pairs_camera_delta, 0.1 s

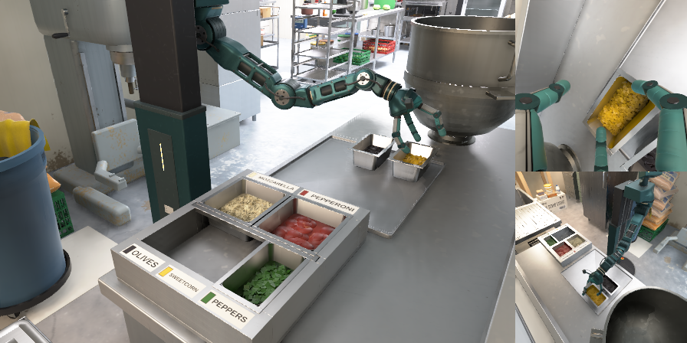R 484 -95 1162, 47 88 8, -65 28 70, 104, tips 0 -61 152, 52 30 152, -52 30 153. Base. Camera 1446, -1 -89 -46

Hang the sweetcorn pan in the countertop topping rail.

position x=-1 y=+0 z=-1 rotation rx=+0.1 ry=+0.0 rz=-0.1 grip=+1 thumb thumb_x=+0 thumb_y=-1 thumb_z=+0 index index_x=+0 index_y=+1 index_z=+0 middle middle_x=+0 middle_y=+1 middle_z=+0 | base forward=+25 left=+0 turn_left=+0.0
